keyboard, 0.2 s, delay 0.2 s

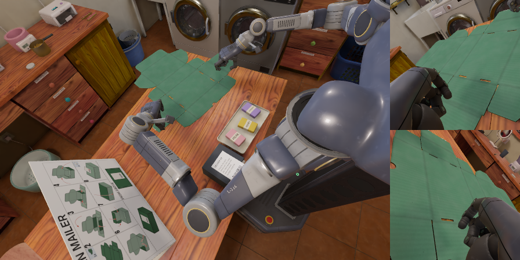R 84 691 734, -17 98 -4, -96 -17 -24, 30, tips 16 15 107, 16 78 108, 6 44 74, -10 40 66, -22 39 60. L -194 631 423, 14 97 22, 9 20 -97, 30, tips 16 -16 107, 16 -78 108, 6 -43 74, -10 -40 66, -21 -39 60. Base. Camera 1550, -9 87 49, 99 10 0

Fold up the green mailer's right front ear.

L> d11 f20 w21 e6 j3
